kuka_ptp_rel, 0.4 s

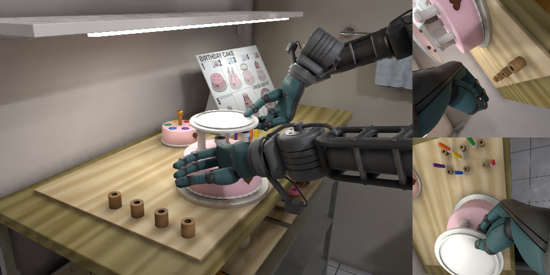R joints 61 32 -68 123 -142 97 59, 520 -54 1037, 92 22 -31, -28 -17 -95, 0, tips 14 38 124, 22 54 125, 5 52 125, -10 43 55. L joints 77 58 -98 108 -1 -23 -8, 656 197 993, 96 17 -23, -12 96 25, 0, tips 15 -42 124, 22 -52 126, 4 -51 125, -13 -51 122. Torso joints 356. Base. Camera 597 780 1288, 3 -94 -34, -100 -3 0

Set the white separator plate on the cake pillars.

R: PTP_REL {A1 -1.05, A2 0.22, A3 -1.01, A4 -0.47, A5 -1.42, A6 -1.25, A7 0.36}
R: GRIP(0.3)
SET_base({forward -0.3, left 0.1, turn_left 0.00})
